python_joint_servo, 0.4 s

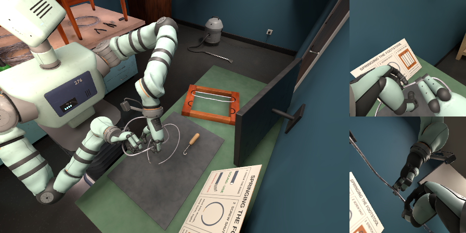R joints 42 18 -54 125 -23 -100 78, 483 -31 335, 91 -16 -39, 42 16 89, 0, tips 13 37 91, 16 43 92, 5 37 56. L joints 116 53 -95 104 -97 55 -120, 486 3 338, -27 -34 -90, -96 20 21, 10, tips 15 -25 91, 14 -57 91, 5 -37 62. Torso joints 261. Base. Camera 725 -188 834, -37 54 -76, 82 57 1
right.servo_j([0.737, 0.323, -0.934, 2.190, -0.396, -1.741, 1.360])
right.gripper.move(0.000)
right.move_thumb(0.013, 0.037, 0.091)
right.move_index(0.016, 0.043, 0.092)
right.move_middle(0.005, 0.037, 0.056)
left.servo_j([2.023, 0.927, -1.659, 1.814, -1.688, 0.965, -2.099])
left.gripper.move(0.010)
left.move_thumb(0.015, -0.025, 0.091)
left.move_index(0.014, -0.057, 0.091)
left.move_middle(0.005, -0.037, 0.062)
torso.move(0.261)
base.move(0.000, 0.000, 0.000)

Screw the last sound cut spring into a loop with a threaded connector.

right.servo_j([0.737, 0.321, -0.934, 2.190, -0.395, -1.743, 1.360])
right.move_thumb(0.017, 0.051, 0.082)
right.move_index(0.018, 0.030, 0.083)
left.servo_j([2.039, 1.059, -1.635, 1.833, -1.605, 1.030, -2.258])
left.gripper.move(0.008)
left.move_index(0.015, -0.054, 0.092)
